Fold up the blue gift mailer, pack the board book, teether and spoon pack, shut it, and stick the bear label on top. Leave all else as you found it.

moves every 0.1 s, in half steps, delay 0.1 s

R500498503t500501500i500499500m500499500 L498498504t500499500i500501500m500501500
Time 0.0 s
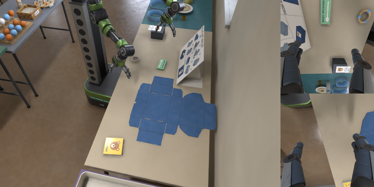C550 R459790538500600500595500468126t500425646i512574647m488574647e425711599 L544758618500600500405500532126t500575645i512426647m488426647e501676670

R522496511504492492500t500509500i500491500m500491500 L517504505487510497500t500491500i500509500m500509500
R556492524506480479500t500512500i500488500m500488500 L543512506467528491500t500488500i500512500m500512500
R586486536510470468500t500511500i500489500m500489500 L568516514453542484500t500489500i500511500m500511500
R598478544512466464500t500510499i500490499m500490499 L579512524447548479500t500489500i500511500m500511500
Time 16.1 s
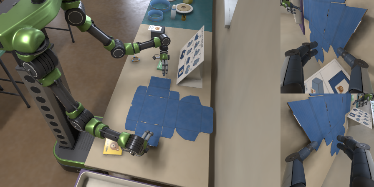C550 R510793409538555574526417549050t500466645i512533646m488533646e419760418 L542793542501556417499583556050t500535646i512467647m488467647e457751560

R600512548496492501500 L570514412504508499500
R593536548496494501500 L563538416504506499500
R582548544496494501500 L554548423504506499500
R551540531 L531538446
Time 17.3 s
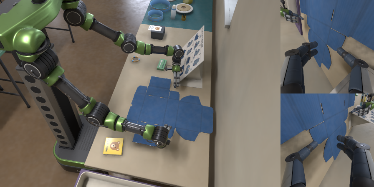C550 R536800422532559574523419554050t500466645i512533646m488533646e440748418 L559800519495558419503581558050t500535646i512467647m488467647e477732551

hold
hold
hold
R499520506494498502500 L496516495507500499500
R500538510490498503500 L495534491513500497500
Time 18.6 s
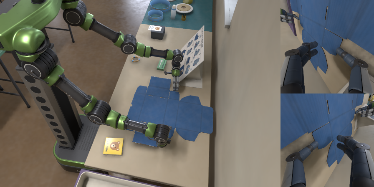C550 R537807425530564571524423559048t500467645i512533646m488533646e442747421 L558807516496564423504577564049t500533645i512467647m488467647e477732548

R498494507516500495500 L493494495483500501500
R497490505518500493500 L493488498481500502500
R495484504522500492500 L493482498478500502500
R495478504524500491500 L493476498476500502500t500498501
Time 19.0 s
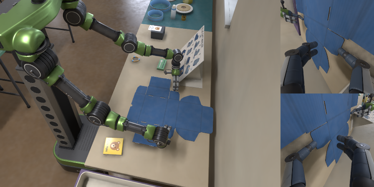C550 R537806425532558575522418553053t500463646i512533646m488533646e442747419 L558806516496558419504581558053t500537645i512467647m488467647e478730549

R495470504521500491500t500504500 L492468496476500502500
R496464508519500492500t500507500 L491462495478500502500t500493501
R498460517t500509500 L489458486486500501500t500491500
R502460524t500510499 L487458477t500490500
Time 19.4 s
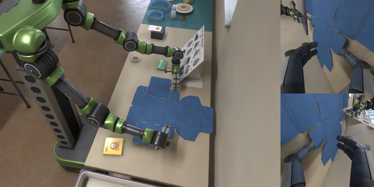C550 R537801424534548581518412544056t500459646i512533646m488533646e440748417 L559801517496548412503588547057t500541646i512467647m488467647e479729552

R502472524t500510499 L488472476t500490499
Rt500508499 L489488480t500492499
R498494504503500497500t500501500
R497496500t500497500 Lt500501500
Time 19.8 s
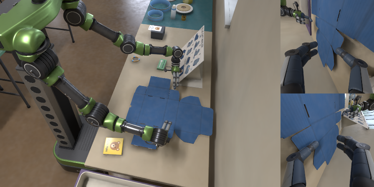C550 R537796427535545582518411541046t500469645i512533646m488533646e439748418 L557796514495545411503589545047t500531645i512467647m488467647e475734551

Lt500504501
L496496501
Lt500503500
L496496501
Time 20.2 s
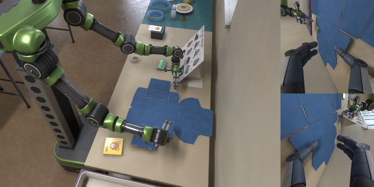C550 R537796427535544583517410541049t500467645i512533646m488533646e439749418 L557796514495544411503590544048t500532646i512467647m488467647e475734551

R497496500
hold
hold
hold
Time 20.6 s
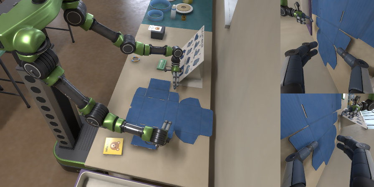C550 R537796427535544583517410541049t500467645i512533646m488533646e439749418 L557796514495544410503590544050t500534645i512467647m488467647e475735552

R495508494498500501500 L498506507
R494518487497500503500 L500516516504500499500
R494524479493500503500 L502524522510500500500
R494524477488500504500 L503524523514500499500
R494514477482500507500 L503512523517500499500
